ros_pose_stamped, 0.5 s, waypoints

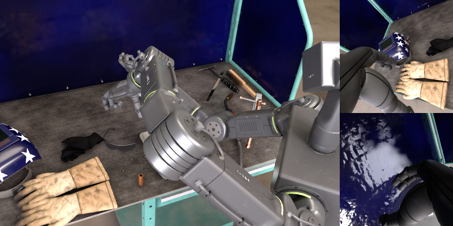R 770 -468 1203, 52 -77 36, 85 48 -21, 50, tips 12 8 104, 20 71 106, 5 71 105, -9 34 55, -18 33 50. L 560 -9 1308, 0 0 -100, -100 0 0, 81, tips 13 11 103, 20 -89 104, 6 -90 105, -8 -34 56, -18 -33 50. Camera 180 677 1913, 26 -74 -62, -93 -37 5
right_pose: {position: {x: 0.7701, y: -0.4685, z: 1.2033}, orientation: {x: 0.207, y: 0.526, z: -0.468, w: 0.679}}
right_gripper: {position: 0.0503}
right_thumb: {thumb_x: 0.0124, thumb_y: 0.0078, thumb_z: 0.1044}
right_index: {index_x: 0.0196, index_y: 0.0705, index_z: 0.1056}
right_middle: {middle_x: 0.0049, middle_y: 0.0709, middle_z: 0.1054}
right_ring: {ring_x: -0.0087, ring_y: 0.0343, ring_z: 0.0551}
right_little: {little_x: -0.0178, little_y: 0.0329, little_z: 0.0499}
left_pose: {position: {x: 0.5602, y: -0.0093, z: 1.3077}, orientation: {x: 0.707, y: -0.707, z: -0.002, w: 0.000}}
left_gripper: {position: 0.0806}
left_thumb: {thumb_x: 0.0127, thumb_y: 0.0106, thumb_z: 0.1032}
left_index: {index_x: 0.0197, index_y: -0.0890, index_z: 0.1043}
left_middle: {middle_x: 0.0055, middle_y: -0.0895, middle_z: 0.1052}
left_ring: {ring_x: -0.0085, ring_y: -0.0336, ring_z: 0.0555}
left_little: {little_x: -0.0175, little_y: -0.0325, little_z: 0.0505}

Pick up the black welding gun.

right_pose: {position: {x: 0.6527, y: -0.5777, z: 1.2209}, orientation: {x: 0.678, y: 0.436, z: -0.310, w: 0.504}}
right_thumb: {thumb_x: 0.0124, thumb_y: 0.0079, thumb_z: 0.1044}
right_index: {index_x: 0.0196, index_y: 0.0706, index_z: 0.1056}
right_ring: {ring_x: -0.0087, ring_y: 0.0343, ring_z: 0.0545}
right_little: {little_x: -0.0179, little_y: 0.0329, little_z: 0.0497}
left_pose: {position: {x: 0.5601, y: -0.0088, z: 1.3077}, orientation: {x: 0.707, y: -0.707, z: -0.001, w: 0.000}}
left_thumb: {thumb_x: 0.0126, thumb_y: 0.0103, thumb_z: 0.1033}
left_index: {index_x: 0.0192, index_y: -0.0890, index_z: 0.1042}
left_middle: {middle_x: 0.0056, middle_y: -0.0895, middle_z: 0.1053}
left_ring: {ring_x: -0.0086, ring_y: -0.0339, ring_z: 0.0560}
left_little: {little_x: -0.0172, little_y: -0.0325, little_z: 0.0503}
